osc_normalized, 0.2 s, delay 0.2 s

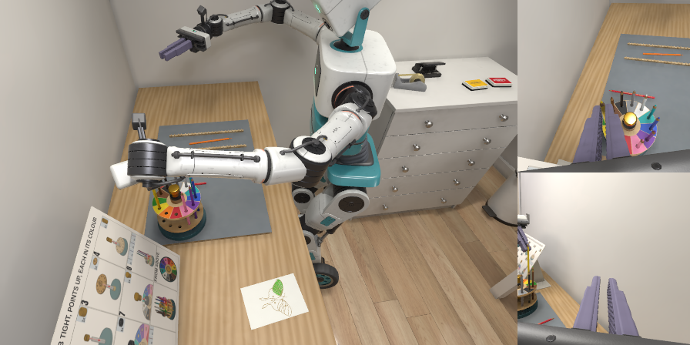R 671 -14 1181, 50 86 -10, 87 -50 1, 13. L 564 479 1111, 40 -56 -73, -82 -58 0, 7. Base. Camera 248 961 1640, 6 -70 -71, -99 -11 2

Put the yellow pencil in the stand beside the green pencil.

[0.000, 0.000, 0.000, 0.000, 0.000, 0.000, 0.80, -0.001, 0.001, -0.025, 0.000, 0.000, 0.000, 1.00, 0.000, 0.000, 0.000]
